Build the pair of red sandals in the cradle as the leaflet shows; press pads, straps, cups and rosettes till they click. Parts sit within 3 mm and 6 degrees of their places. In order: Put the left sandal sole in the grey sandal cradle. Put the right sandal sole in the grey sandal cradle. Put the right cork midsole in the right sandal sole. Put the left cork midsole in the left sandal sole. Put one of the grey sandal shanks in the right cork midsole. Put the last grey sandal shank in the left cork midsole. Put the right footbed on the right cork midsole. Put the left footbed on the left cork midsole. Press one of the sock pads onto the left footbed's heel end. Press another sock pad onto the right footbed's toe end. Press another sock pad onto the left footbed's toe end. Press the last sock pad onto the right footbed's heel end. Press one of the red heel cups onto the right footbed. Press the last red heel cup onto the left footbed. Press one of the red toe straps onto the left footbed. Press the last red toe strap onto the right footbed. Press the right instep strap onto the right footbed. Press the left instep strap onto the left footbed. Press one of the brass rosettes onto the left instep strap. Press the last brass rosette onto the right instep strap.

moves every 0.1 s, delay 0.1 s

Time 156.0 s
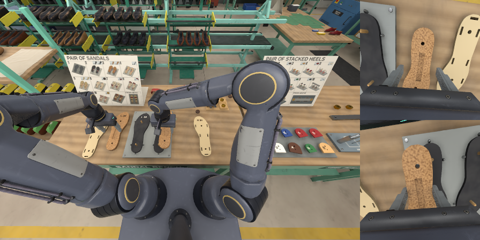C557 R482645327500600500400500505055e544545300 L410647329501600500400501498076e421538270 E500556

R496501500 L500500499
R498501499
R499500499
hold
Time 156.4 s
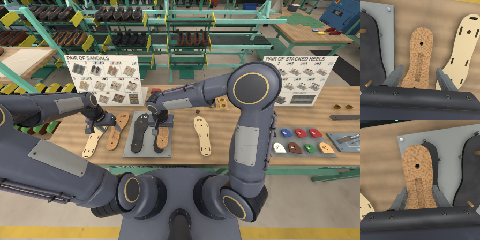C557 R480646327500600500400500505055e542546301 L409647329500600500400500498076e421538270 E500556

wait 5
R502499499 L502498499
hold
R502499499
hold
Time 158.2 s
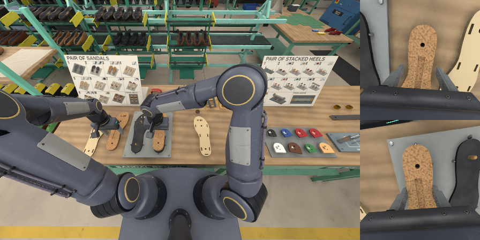C557 R475649325500600500400500505055e536547302 L410656329500600500400500498076e420540277 E500556

R501510499 L501502499500501500460
R501508499 L501500500500500500460
R501504499
R501501499501501500500 L501499499
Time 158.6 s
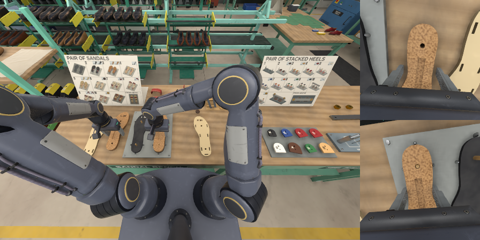C557 R475653325500600500400500505055e535549303 L410658330500600500400500499076e419541278 E500556

hold
hold
L501499499500500500460
L501499499500500500460
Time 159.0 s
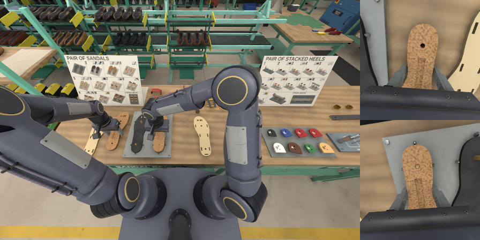C557 R475654325500600500400500505055e534549303 L409658330500600500400500499056e419541279 E500556

L501499499500500500490
L501498499500500500490
L501494499500500500490
L501489499
L501483499
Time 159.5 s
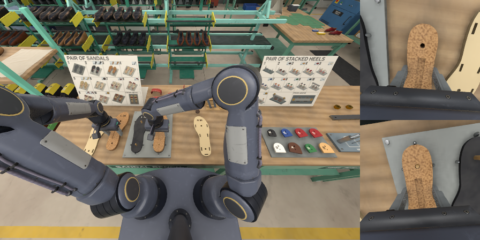C557 R475654325500600500400500505055e534549303 L410658329500600500400500499055e419540278 E500556

L500478500
L500480500
L501487499
L501493499
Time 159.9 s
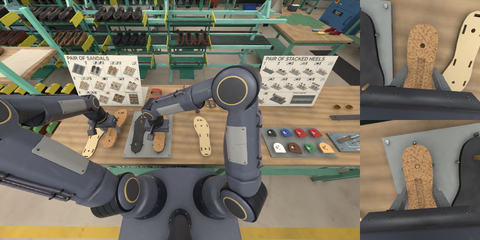C557 R475654325500600500400500505055e534549303 L409650330500600500400500499055e420538272 E500556

hold
hold
hold
R501501499500500500521
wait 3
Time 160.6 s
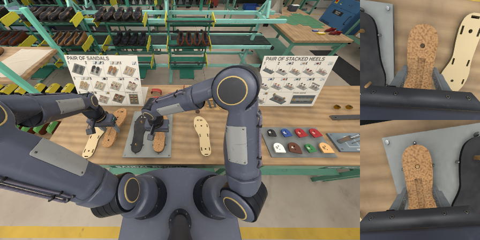C557 R475654325500600500400500505055e534549303 L409648330500600500400500499055e420538271 E500556

hold
hold
hold
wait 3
R501493499 L506496499
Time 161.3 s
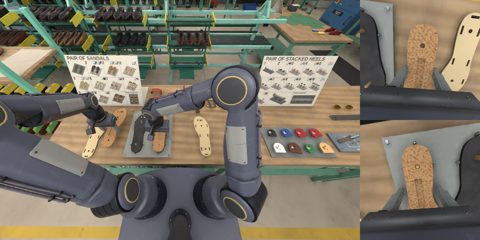C557 R475654325500600500400500505076e534549303 L409648329500600500400500499055e421538271 E500556

R502487500 L513494498
R507484503 L524492497
R514485508 L535491497501499500500
R524488517 L542492497500499500500
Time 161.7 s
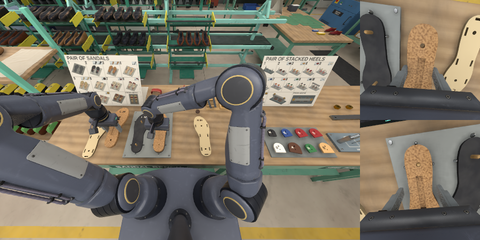C557 R476649326500600500400500505076e537547302 L415646329500600500400500499055e422537269 E500556

R534491524500500500460 L543495496
R540492528500499500460 L535499497500499499500
R543493530500499500460e530501504 L527501497
R544494531e529503504 L517502498
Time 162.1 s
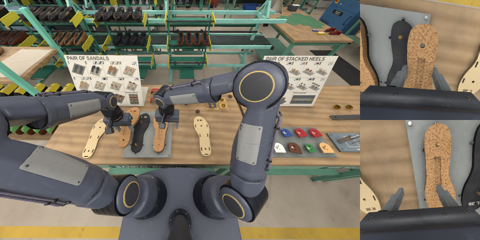C557 R489645336500600500400500505076e547546302 L432645328500600500400500497055e423536267 E500556

R544495531500499499460 L510502499
R543495531500499500464 L506501499
R543495531 L503501499
R543496530 L502501499
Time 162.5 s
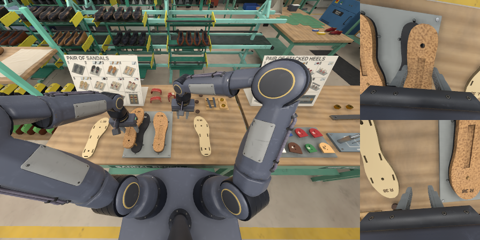C557 R508643350500600500400500503029e559547303 L437645327500600500400500497055e424536269 E500556

R543496530501499499500
R543496531 L500499499
R542497530
R544498531500499500500
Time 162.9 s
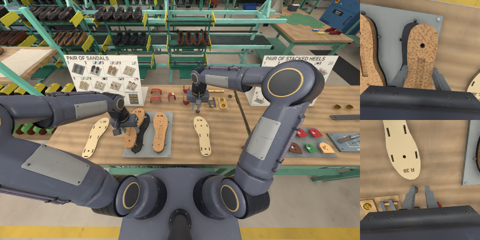C557 R527641363500600500400500502022e567549304 L437646327500600500400500497055e424536269 E500556

R543498531
R541499530
R541500529
R536503525
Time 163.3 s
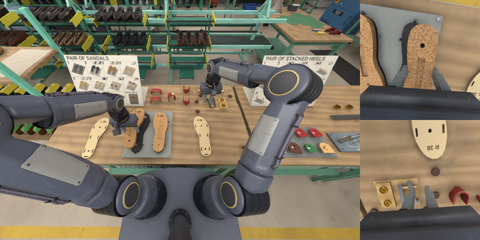C557 R546640377500600500400500501022e572554309 L437646327500600500400500497055e424536269 E500556

R529504520501499500500
R519503513
R512502508
R506501504
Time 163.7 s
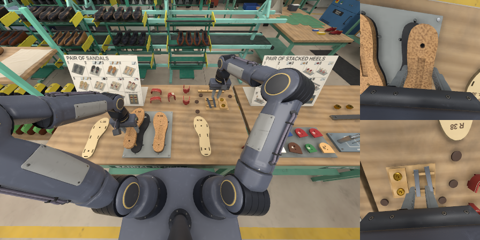C557 R559642386499600500400499500022e576560313 L437646327500600500400500497055e423536269 E500556

R503501502
hold
hold
hold
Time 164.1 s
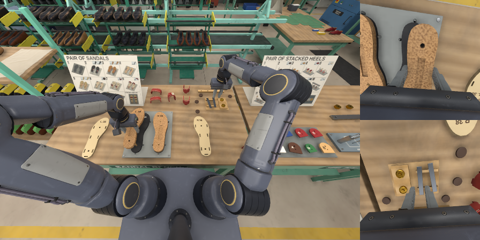C557 R561643388500600500400500501022e576561314 L437646327500600500400500497055e424536269 E500556

hold
hold
R499499499
L499500499
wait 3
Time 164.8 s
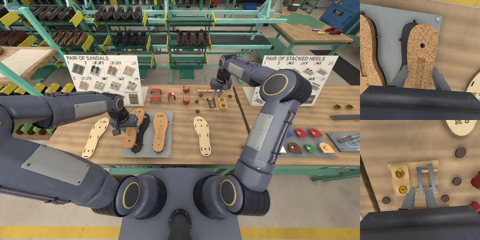C557 R561643388500600500400500501022e576561314 L437646327500600500400500497055e424536269 E500556

R500503498 L506500498
R500508497 L511500496
R500515497500501500500e503506504 L514502495
R500519497499501499500e503508506 L513505495501500501500
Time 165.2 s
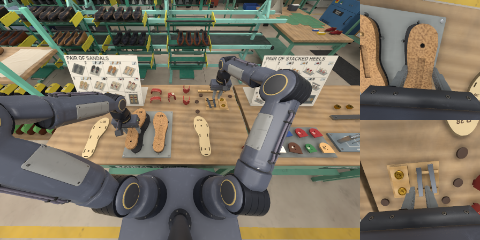C557 R561645388500600500400500501022e576562314 L440646327500600500400500497055e424536269 E500556

R500517498 L508506497
R500514499 L503506499
R500511499 L501508499
R500507499500500500478 L500509499
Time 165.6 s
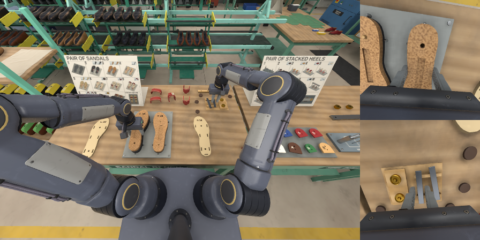C557 R560653387501600499400501501022e577565316 L443650326499600501400499497055e425536271 E500556

L500509499
L500508499
L499505499
hold
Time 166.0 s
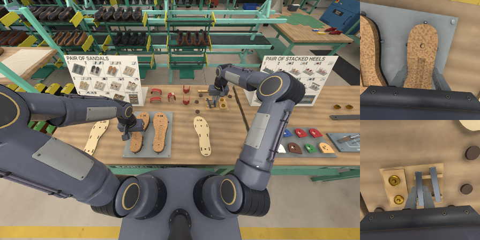C557 R560655387501600499400501501013e577565317 L443654326499600501400499497055e425537275 E500556

L500499499
hold
hold
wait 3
R500495499
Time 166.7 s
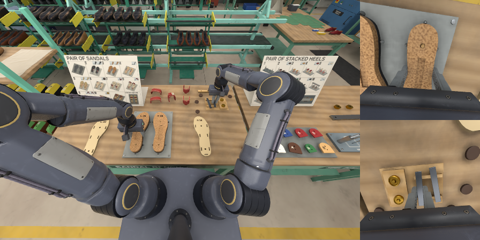C557 R560654387501600499400501501012e577565317 L443654326499600501400499497055e425537275 E500556

R500490499
R500482499
R500478499
R500481499
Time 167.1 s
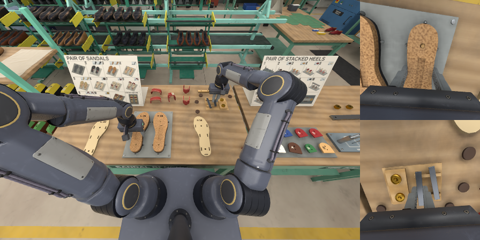C557 R560650387501600499400501501012e577564316 L443654326499600501400499497055e425537275 E500556

R500487499
hold
R500497499
hold
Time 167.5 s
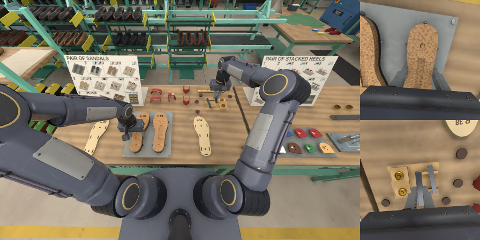C557 R560645387501600499400501501012e576562314 L443654326499600501400499497055e425537275 E500556

hold
hold
L500500499500500500521
hold
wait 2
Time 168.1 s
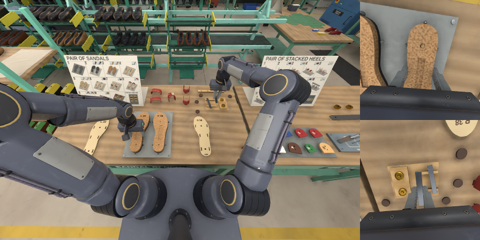C557 R560644387501600499400501501012e576562314 L443654326499600501400499497055e425537275 E500556

hold
hold
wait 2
R496498496 L500494499
R490496492 L499487499
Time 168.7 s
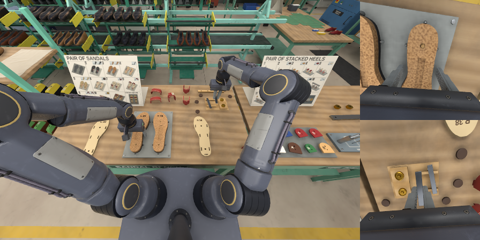C557 R560644387501600499400501501012e576562314 L443654326499600501400499497076e425537275 E500556

R481494486 L496481499
R472494480 L491479498
R465494475 L480481497
R460496471500500501500 L468485496
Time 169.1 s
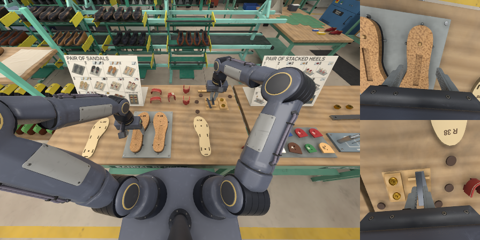C557 R552643382501600500400501501012e574558311 L441647325499600501400499497076e424536268 E500556

R460498471 L459491495
R458499470 L453494494
R459499470500500500500 L451498494500501500500
R460500471 L450500493
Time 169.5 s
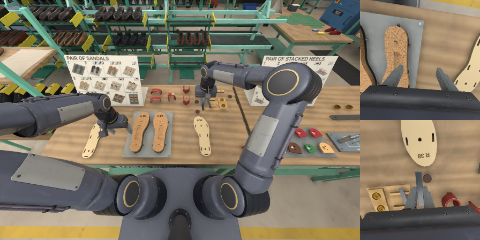C557 R534642369500600500400500501012e569551307 L424642324500600501400500497076e422536261 E500556

R459501471 L450502493
R458502470e485496498 L450503493
R459502471e485497499 L452504494
R460502471e482498499 L455505494
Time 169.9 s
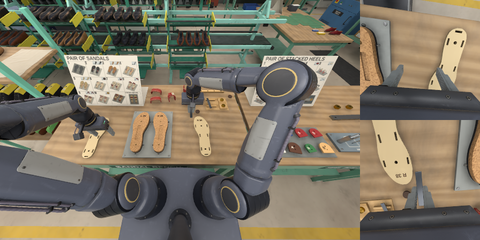C557 R516643357501600500400501502012e562548304 L402643321500600501400500498076e421536262 E500556

R460502471 L463506495
R460503471 L471506496
R461503471 L481504497499500500500
R460504471 L490503498
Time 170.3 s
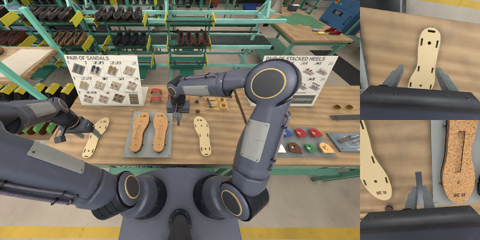C557 R498644345501600500400501502012e553547304 L385646320500600501400500498076e419538268 E500556

R463504473 L495502499
R467505475 L498501499
R474505480 L500500499
R481504486
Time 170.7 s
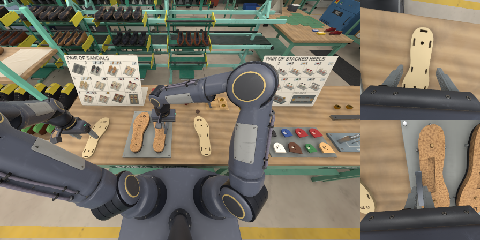C557 R481646333501600500400501501012e542547303 L381647319501600500400501498076e417539270 E500556

R489503491
R495501494
R498501497 L501499499
R498501497
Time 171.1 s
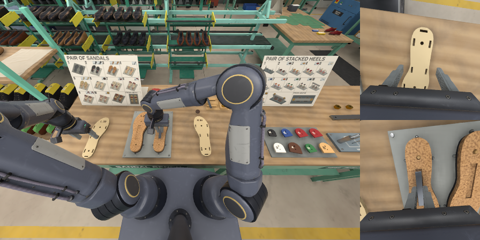C557 R475648329500600500400500502012e537548303 L381647319500600500400500498076e417539270 E500556

hold
hold
hold
hold
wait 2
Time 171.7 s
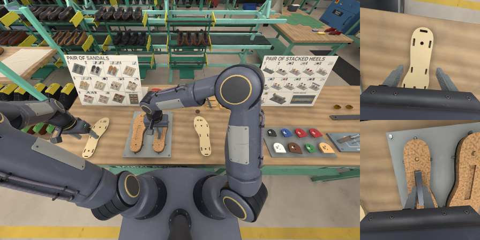C557 R474648328500600500400500501012e536548303 L381647319500600500400500498076e417539270 E500556

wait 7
R502499499 L502499499
hold
hold
hold
R502501499
R503502499501500501500
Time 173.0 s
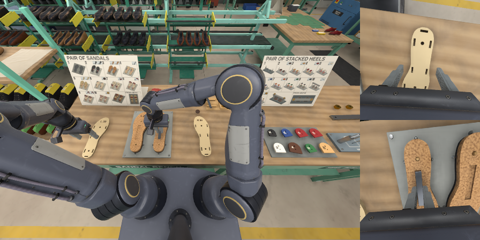C557 R475648328500600500400500501012e536548303 L382647319500600500400500498076e417539270 E500556

R502502500
R501502500
R501501499
hold
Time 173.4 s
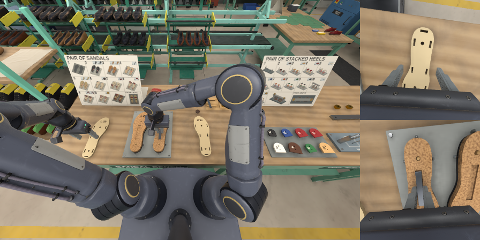C557 R475649329500600500400500501012e537548303 L381647319500600500400500498076e417539270 E500556

hold
R501501499
R501502499499499499500
R501502499
R500502499500500500500
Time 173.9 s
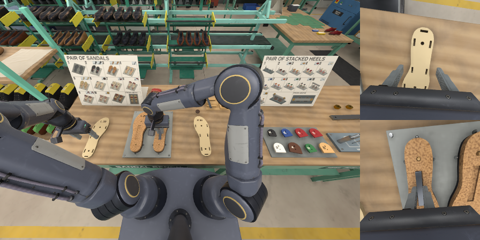C557 R475650328501600499400501500012e536549304 L381647319500600500400500498076e417539270 E500556

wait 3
R501500499
R501498499
hold
R501498499
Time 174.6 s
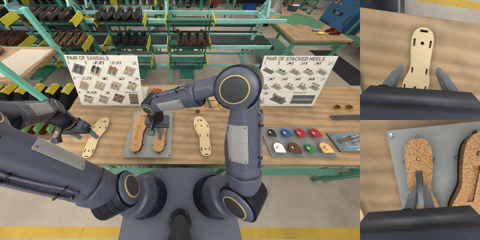C557 R475650328500600499400500501012e536549304 L381647319500600500400500498076e417539270 E500556

hold
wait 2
R500499499
R500500499
R500501499
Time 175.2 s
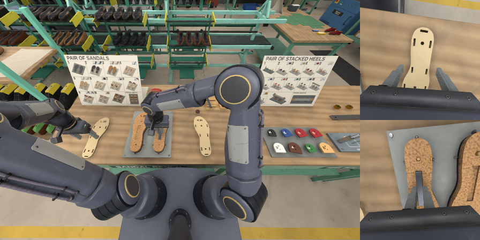C557 R475650328500600500400500501012e536549303 L381647319500600500400500498076e417539270 E500556

R501501499
hold
hold
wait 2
R501499500500500501514
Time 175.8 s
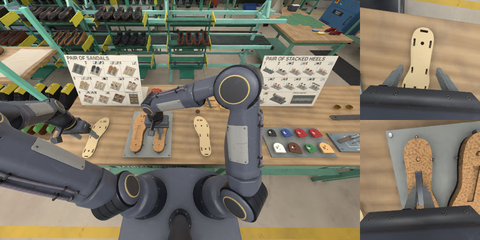C557 R475650328500600500400500501012e536549304 L381647319500600500400500498076e417539270 E500556

R501499500500500501506
R501499499
hold
hold
hold
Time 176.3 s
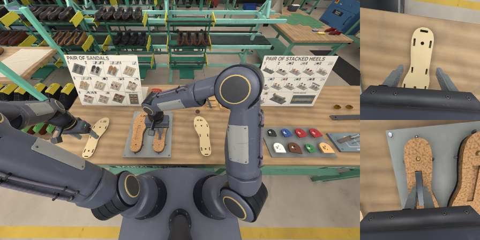C557 R475650329500600500400500501012e536549304 L381647319500600500400500498076e417539270 E500556

hold
hold
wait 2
R502494500
R504489501
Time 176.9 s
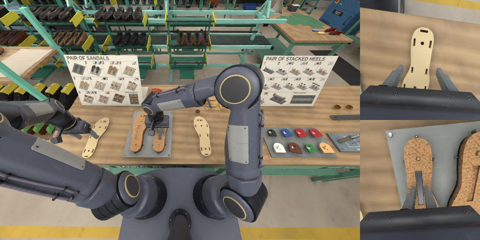C557 R475650329500600500400500501018e536549304 L381647319500600500400500498076e417539270 E500556

R513488508
R522489516
R532491523500499500500
R539492528500498500500
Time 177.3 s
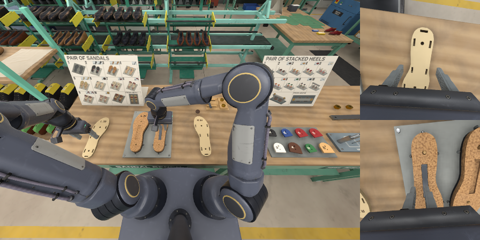C557 R480646332499600500400499501018e541547303 L382647319500600500400500498076e417539270 E500556

R542494530501497500500e529501505
R542495530501497500500
R542496530500497499500
R541495530500498499500
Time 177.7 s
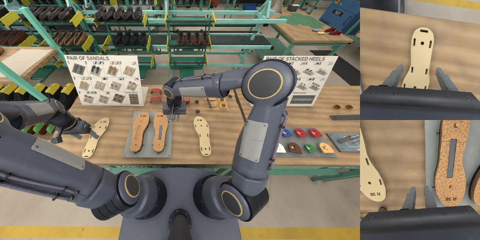C557 R498643346499600500400499497018e554547304 L381647319500600500400500498076e417539270 E500556

R541496530500498500500
R542497530500497500500
R542497530501497500500
R542497530501498500500
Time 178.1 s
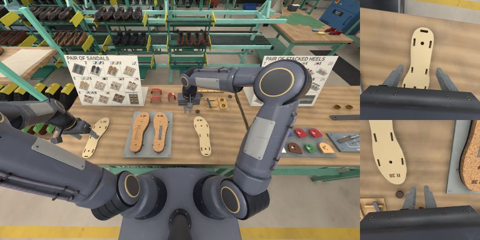C557 R516642359500600500400500493018e563549306 L381647319500600500400500498076e417539270 E500556

R541497530500498500500
R541499529500497499500
R540500529
R538501528501498500500
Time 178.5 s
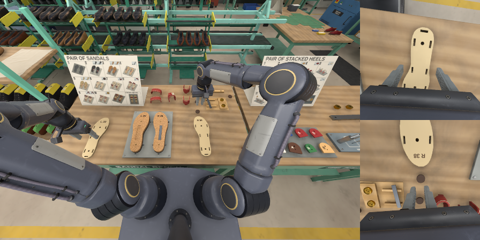C557 R534641373500600500401500489018e569553309 L381647319500600500400500498076e417539270 E500556

R533503524
R525504518500499500500
R518503512
R511502506
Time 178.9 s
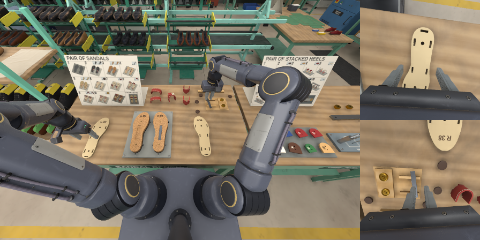C557 R548642384500600500401500486018e573559313 L381647319500600500400500498076e417539270 E500556

R506502503
R503502502
hold
R501499499
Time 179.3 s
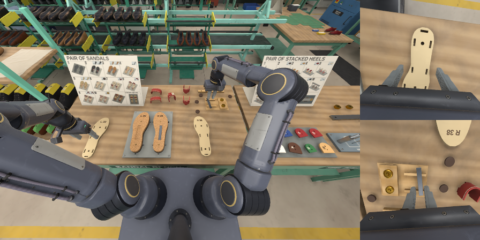C557 R551643386500600500401500486018e574561314 L381647319500600500400500498076e417539270 E500556

hold
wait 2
R500503499
R500508498
R501514498
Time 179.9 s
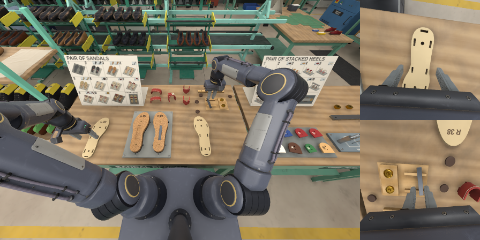C557 R552644386500600500401500486018e574561314 L381647319500600500400500498076e417539270 E500556

R501518498e503508505
R500517498e503508505
R500514499
R501509499
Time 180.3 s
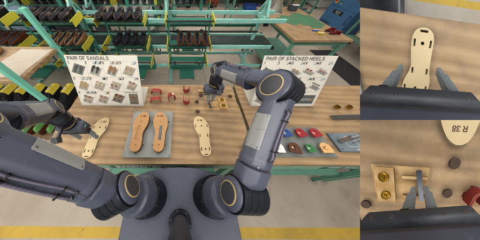C557 R552651385500600500401500486018e575563316 L381647319500600500400500498076e417539270 E500556

R501506499
R500503499
hold
hold
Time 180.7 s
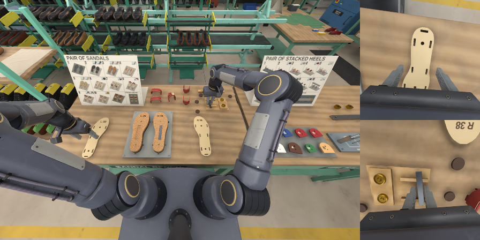C557 R552654385500600500401500486018e575564317 L381647319500600500400500498076e417539270 E500556

R501499499500501500481
hold
hold
hold
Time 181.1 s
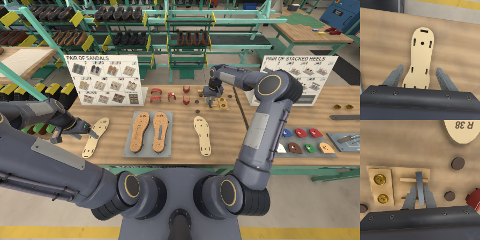C557 R552654385500600500401500487018e575564317 L381647319500600500400500498076e417539270 E500556

hold
R500500499
R500499499
R500495499
R500490499
R501482499
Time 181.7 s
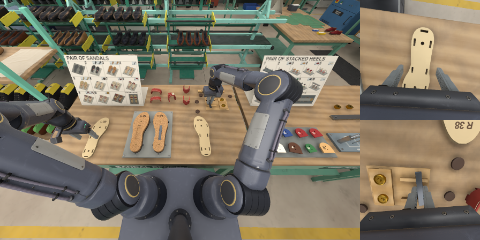C557 R552653385500600500401500487012e575564317 L381647319500600500400500498076e417539270 E500556

R501478499
R500480499
R500488499
R500493500
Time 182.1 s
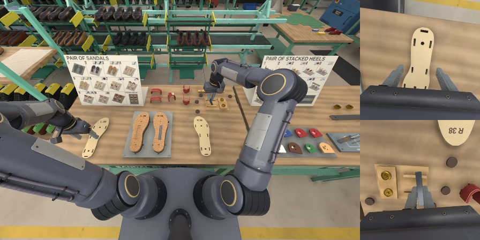C557 R552646385500600500401500487012e574561315 L381647319500600500400500498076e417539270 E500556

R501497499
hold
hold
hold
R495498496
